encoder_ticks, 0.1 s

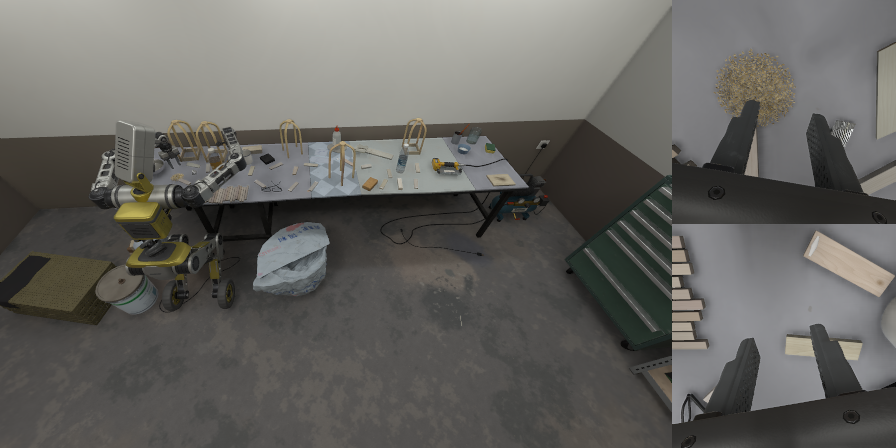R joints 101 42 -97 67 98 -96 -79, 539 -306 122, -5 0 -100, 97 24 -4, 42. L joints 95 19 -96 60 -83 89 -90, 565 124 80, -1 0 -100, 75 -66 -1, 40. Torso joints 163. Base. Camera -978 -885 1220, 65 -4 -76, -5 -100 2
3196,2531,949,2813,3167,954,1146,42,3134,2261,957,2733,1103,3064,1021,40,163,0,0,2048

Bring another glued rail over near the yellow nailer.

3174,2478,964,2724,3145,962,911,42,3118,2223,952,2650,1096,3051,1026,40,163,0,0,2048
